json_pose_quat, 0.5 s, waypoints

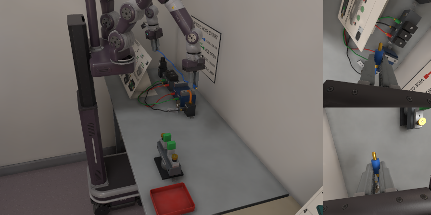R 339 -482 319, 2 -11 -99, -100 -10 -1, 14. L 303 26 320, 11 -1 -99, 94 31 11, 14. Base. Camera -149 -1528 897, 26 81 -53, 96 -30 2
{"right": {"position": [0.339, -0.482, 0.319], "rotation": [0.034, 0.740, -0.671, 0.044], "gripper": 0.014}, "left": {"position": [0.303, 0.026, 0.320], "rotation": [0.048, 0.585, 0.809, 0.030], "gripper": 0.014}, "base": [0.000, 0.000, 0.000]}

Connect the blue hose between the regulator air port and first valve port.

{"right": {"position": [0.334, -0.273, 0.321], "rotation": [0.020, 0.783, -0.621, 0.034], "gripper": 0.000}, "left": {"position": [0.323, 0.151, 0.321], "rotation": [0.094, 0.531, 0.840, 0.051], "gripper": 0.000}}
